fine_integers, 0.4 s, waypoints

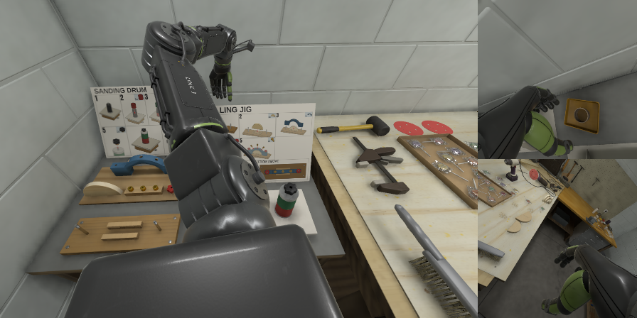R 370 -135 414, -1 -1 -100, 98 -19 0, 70, tips 15 4 124, 24 90 125, 6 89 125, -10 40 66, -21 39 60. L 109 812 177, 5 -29 -96, 21 -93 29, 70, tips 15 -4 124, 21 -90 125, 4 -89 125, -13 -90 122, -27 -90 109. Base. Head 80 45. Camera 34 83 535, 12 70 -71, 98 -17 0
37013,-13502,41436,24227,19996,-121,7028,1508,423,12450,2416,8958,12549,622,8945,12535,-980,4014,6580,-2145,3873,5971,10898,81241,17691,28250,3119,244,7011,1488,-417,12432,2134,-8965,12507,409,-8891,12505,-1254,-8955,12156,-2727,-8979,10900,0,0,0,13972,7845

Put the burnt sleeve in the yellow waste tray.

37013,-13516,41431,24244,20013,-113,7040,1441,461,12414,2434,8965,12567,627,8951,12530,-986,4009,6551,-2080,3864,5971,10680,79155,25914,28955,2631,146,6999,1489,-467,12434,2130,-8969,12504,412,-8905,12505,-1251,-8973,12156,-2750,-9117,10851,0,4,-5,13966,7847
